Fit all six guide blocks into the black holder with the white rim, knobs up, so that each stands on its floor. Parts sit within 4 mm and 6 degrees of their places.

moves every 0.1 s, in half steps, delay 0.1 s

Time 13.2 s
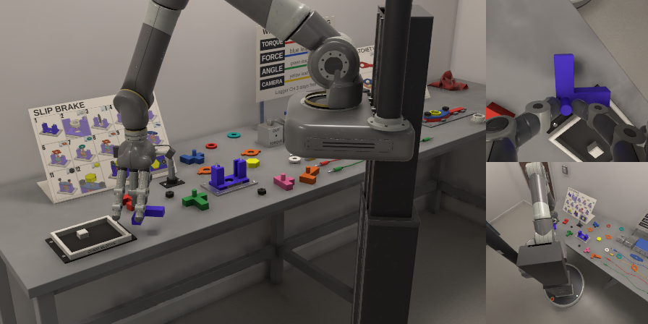C522 R426672608500600495484495401010t500481676i530607671m500514678r470607671e475516601

B517499490
B509499495
hold
hold
hold
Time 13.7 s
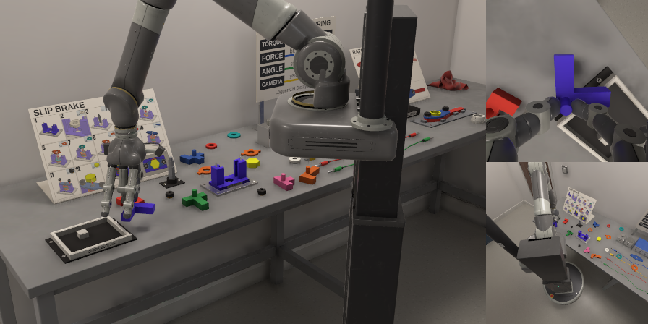C522 R420672612499600495482495402010t500481676i530607671m500514678r470607671e467516605

hold
hold
hold
hold
hold
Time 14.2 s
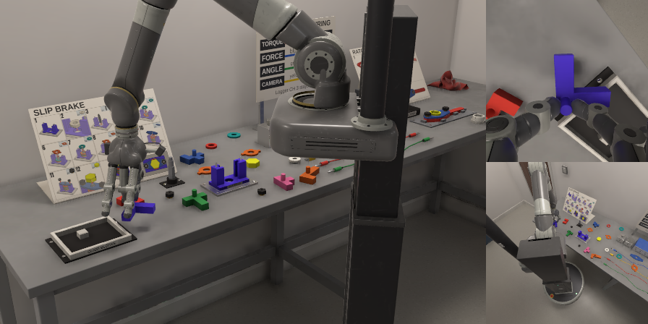C522 R421672613499600495481495402010t500481676i530607671m500514678r470607671e467516605

E498501
E481512
E454531
E427549
E415557
E426549
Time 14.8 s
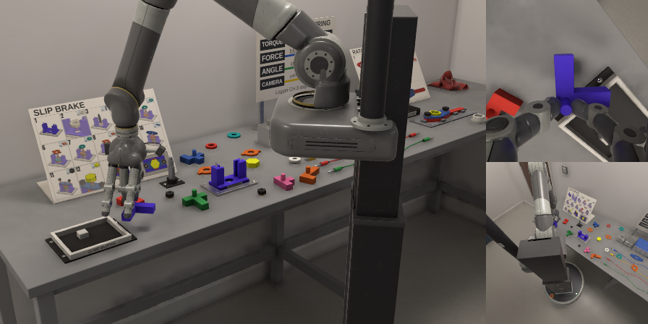C522 R421672613499600495481495402010t500481676i530607671m500514678r470607671e467516605

E454531
hold
hold
hold
hold
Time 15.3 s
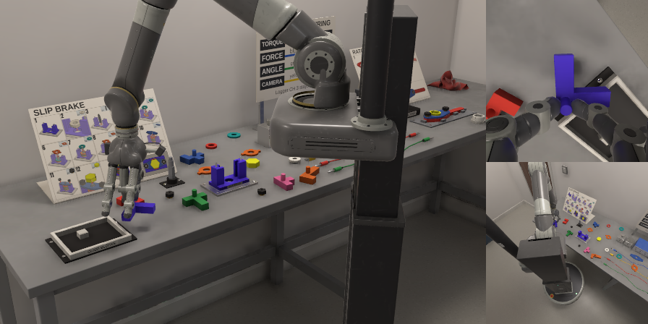C522 R421672613499600495481495402010t500481676i530607671m500514678r470607671e467516605

hold
hold
R500492498500506500500
R498486494500514500500
R498486492500524500500
R498488490500530500500
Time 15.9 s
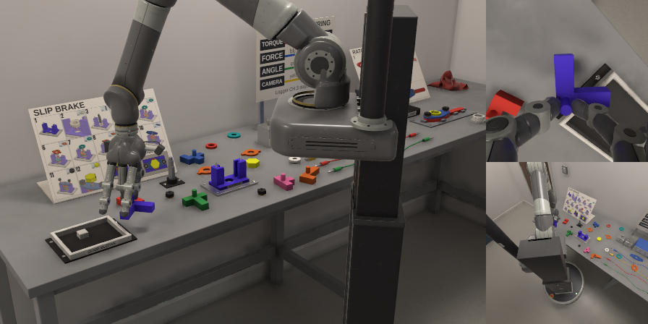C522 R420671612499600495476495403010t500481676i530607671m500514678r470607671e468515604

R496490490500532500500
R495492488500534500500
R495492488500536500500
R495492488500536500500
R495494488500536500500
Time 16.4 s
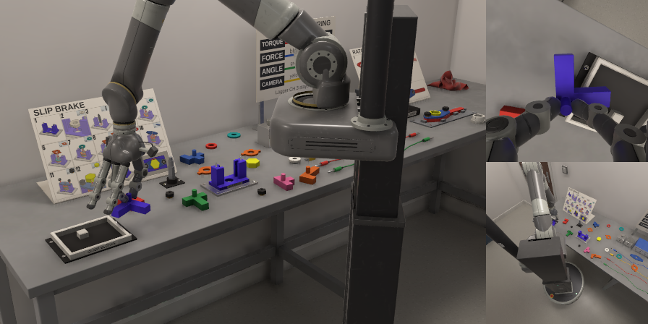C522 R419668609497600496444495417010t500481676i530607671m500514678r470607671e468513598

R495496486500536500500
R495496486500536500500
R497494488498536500500
R497496488498536500500
R495496488500536500500
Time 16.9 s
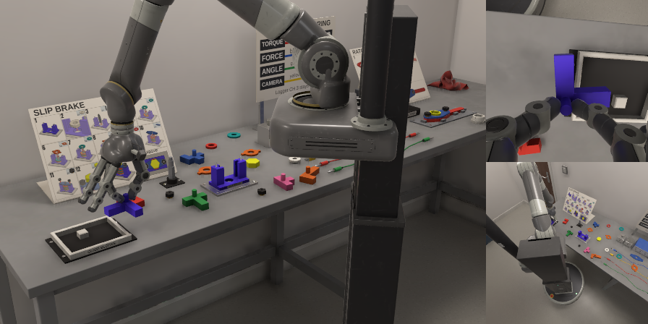C522 R418666606496600496419495442010t500481676i530607671m500514678r470607671e469513591

R495496486500536500500e500504462
R495496486500536500500
R495498488500536500500
R495498488500536500500
R495498488500536500500
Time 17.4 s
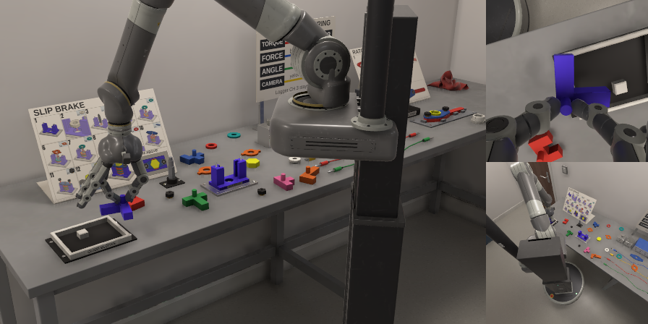C522 R417666602495600498405495470010t500481676i530607671m500514678r470607671e469513583

R495498486500536500500
R495498488500536500500
R495498488500536500500
R497498488500536500500
R497500488500536500500
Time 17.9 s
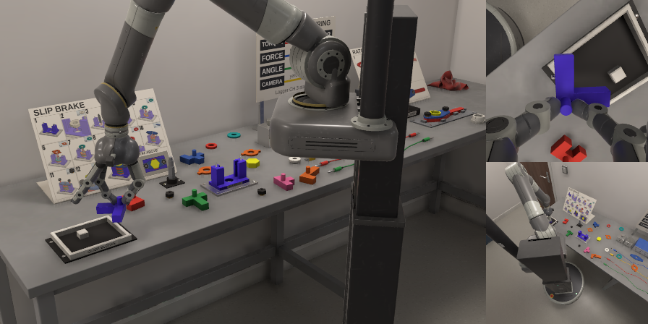C522 R415665599495600500400495508010t500481676i530607671m500514678r470607671e469515574

R495500486500536500500
R495500488500536500500
R495500488500536502500
R495500488500536502500
R495500488500536500500
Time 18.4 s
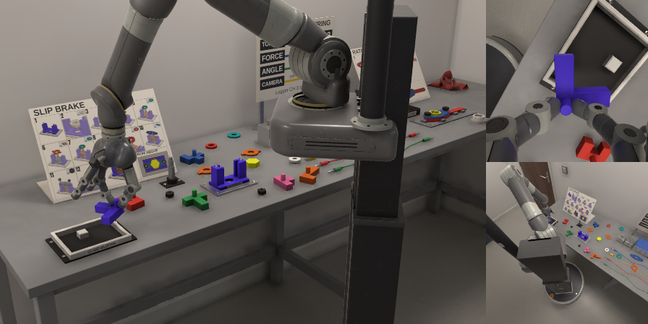C522 R414665595494600501410494542010t500481676i530607671m500514678r470607671e470517566

R495502486500536500500
R495504486500536500500e504518464
R495504488500536500500e504518464
R495504488500536502500e502518468
R497508488500534502500e503518472
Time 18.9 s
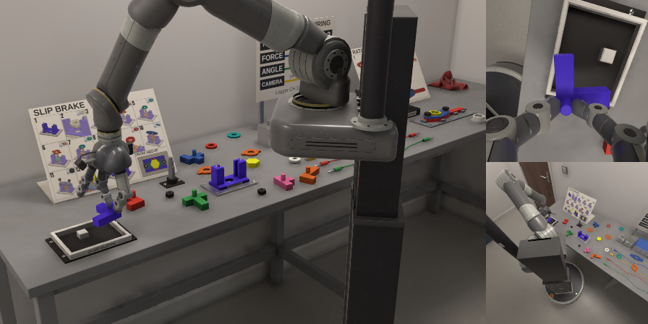C522 R413666592495600503430494571010t500481676i530607671m500514678r470607671e471522557

R498516490500528500500e497524478
R498524492500522500500e493526482
R498532496e488526493
R500536498e486524501
R500528502500500502500
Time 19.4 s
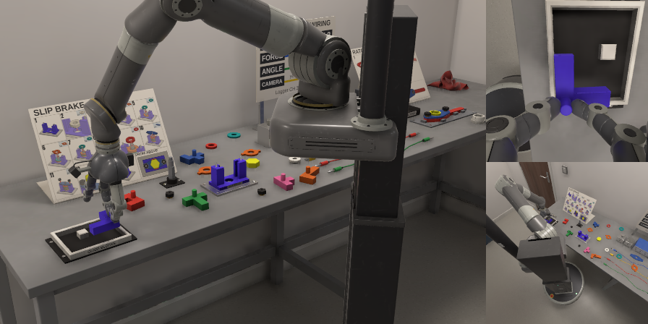C522 R412673590496600504445494584010t500481676i530607671m500514678r470607671e470528551

R500516502
R502508500
hold
hold
hold
R508498504498502500500
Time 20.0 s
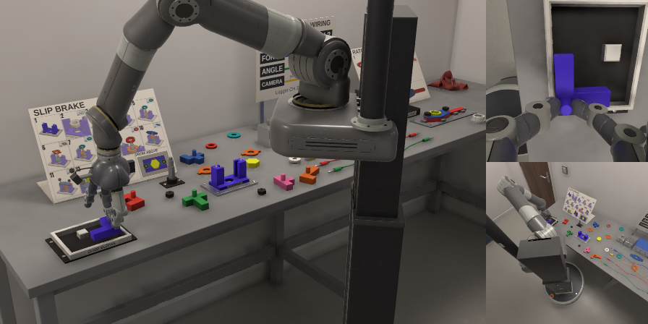C522 R412676590495600504445494584010t500481676i530607671m500514678r470607671e468531552

R516498509498504500500
R518500509498504500500
R512500505
hold
hold
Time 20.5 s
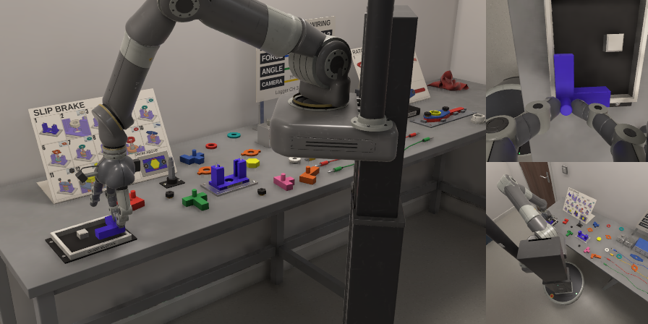C522 R416676591495600503447495585010t500481676i530607671m500514678r470607671e468529554

hold
R502502500
R502504500500500502500
R502506502
R500508500
R500510500498498500500
